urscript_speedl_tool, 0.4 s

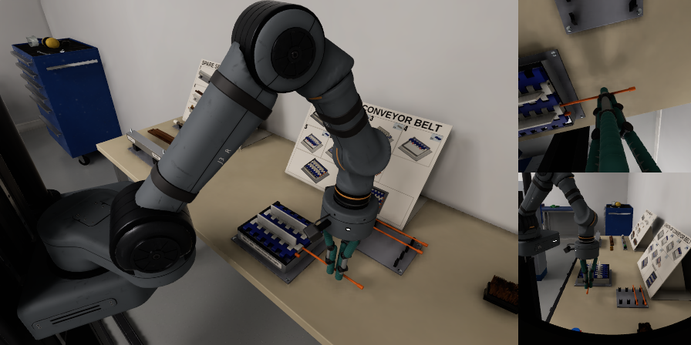R 167 541 434, 0 100 0, 97 0 -26, 9. Base. Camera 589, 0 55 84, 100 1 0

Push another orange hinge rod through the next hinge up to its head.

speedl(in_tool([0.046, -0.078, 0.001, 0.00, 0.00, 0.00]), a=5)
rq_move(255)
set_base([0.000, 0.000, 0.000])
